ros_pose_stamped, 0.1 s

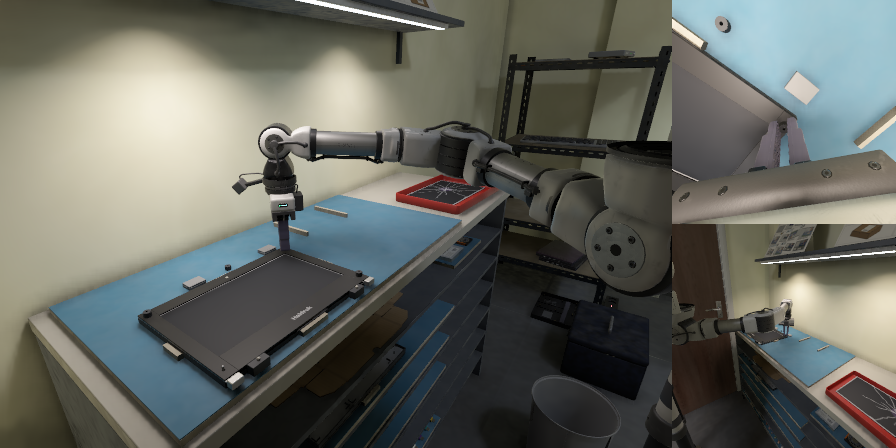R 840 -64 43, 0 0 -100, 69 -73 0, 11. Base. Camera 345 513 376, 49 -79 -36, -85 -52 -2
pose: {position: {x: 0.8395, y: -0.0636, z: 0.0426}, orientation: {x: 0.929, y: 0.371, z: 0.001, w: 0.002}}
gripper: {position: 0.0111}
base: {forward: 0.0000, left: 0.0000, turn_left: 0.000}

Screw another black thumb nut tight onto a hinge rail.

pose: {position: {x: 0.8384, y: -0.0636, z: 0.0416}, orientation: {x: 0.995, y: 0.102, z: 0.001, w: 0.002}}
gripper: {position: 0.0001}
base: {forward: -0.0001, left: -0.0001, turn_left: 0.000}
